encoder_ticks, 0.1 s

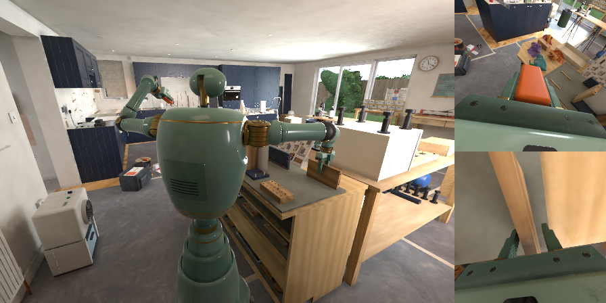R joints 98 65 -115 60 127 -85 -28, 481 -576 941, -1 0 -100, 71 -71 -1, 46. L joints 56 80 1 108 109 -102 47, 467 490 1358, 87 0 -49, -2 -100 -2, 42. Torso joints 363. Base. Camera -719 -374 1431, 89 31 -32, 33 -94 -1
3160,2784,744,2726,3495,1084,1729,46,2686,2956,2061,3274,3291,892,2584,42,363,0,0,2048

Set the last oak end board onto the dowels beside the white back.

3121,2777,751,2715,3485,1129,1706,46,2684,2957,2065,3275,3291,893,2584,32,363,0,0,2048
